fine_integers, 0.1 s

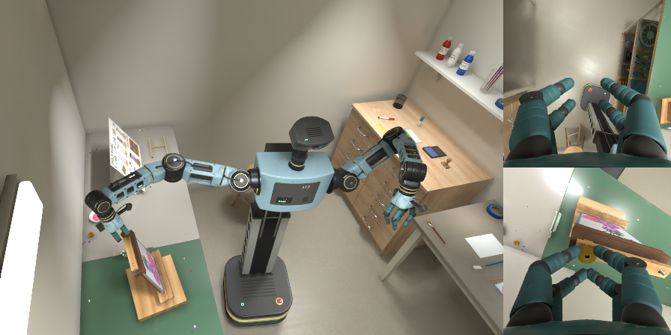R 207 -708 412, -3 19 -98, 80 59 9, 15, tips 19 -15 129, 19 16 130, -19 5 126, -19 -5 127. L 338 337 612, 31 0 -95, 26 -96 9, 36, tips 19 26 131, 19 -26 131, -19 -26 131, -19 26 131. Base. Camera 998 -429 1589, -69 18 -70, 13 98 12
20681,-70809,41155,-13483,-27010,-2388,1512,1882,-1544,12947,1857,1588,13023,-1857,477,12636,-1857,-496,12663,33814,33703,61166,30291,4157,4798,3556,1868,2607,13082,1857,-2568,13052,-1857,-2568,13147,-1857,2558,13128,0,0,0

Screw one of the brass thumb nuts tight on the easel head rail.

20557,-71129,41019,-15755,-25549,-1982,18,1882,156,12347,1757,-1412,11323,-1857,-1223,11636,-1857,1204,11663,33854,33616,61178,30300,4157,4794,3627,1867,2631,13071,1857,-2680,13052,-1857,-2563,13151,-1857,2558,13133,-19,-13,0
